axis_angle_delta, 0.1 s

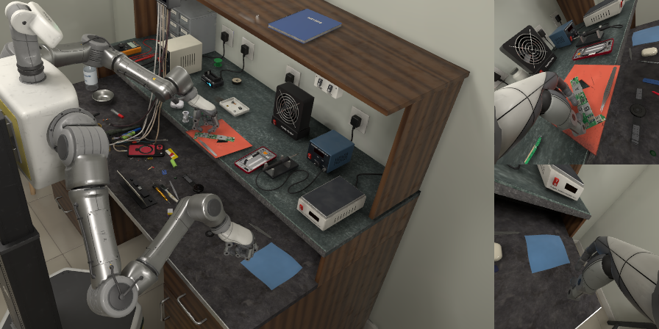R 388 -520 134, 0 0 -100, 69 -72 0, 8, tips 17 33 122, 19 68 124, 7 47 80, -11 44 71. L 656 6 179, -4 -7 -100, -71 71 -2, 8, tips 17 -34 122, 19 -68 124, 7 -47 79, -11 -44 71. Base. Camera -344 -1241 1341, 55 55 -63, 75 -65 9

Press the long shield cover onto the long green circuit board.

right position: 0.0 0.0 0.0; gripper: 0.8; thumb: 0.0 -0.1 0.0; index: 0.0 0.0 0.0; middle: 0.0 0.0 0.0; ring: 0.0 0.0 0.0
left position: -0.4 0.6 0.5; rotation: 1.00 0.04 0.00 5.4; thumb: 0.0 -0.1 0.0; index: 0.0 0.0 0.0; middle: 0.0 0.0 0.1; ring: 0.0 0.0 0.1
base: 0.0 0.0 0.0
